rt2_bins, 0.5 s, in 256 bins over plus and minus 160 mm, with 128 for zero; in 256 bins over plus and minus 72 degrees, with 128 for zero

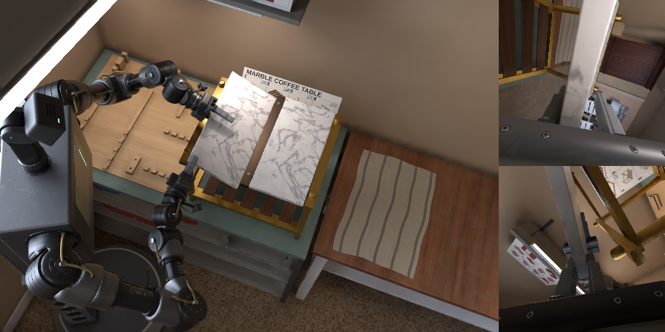R 447 133 430, 49 87 0, -35 20 -91, 16. L 583 273 423, 78 -47 -41, 35 -21 91, 41. Base. Camera 414 -685 1849, 13 47 -87, 98 -17 5

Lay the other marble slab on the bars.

0 128 128 128 128 128 128 255 98 196 167 128 128 129 70 128 128 128
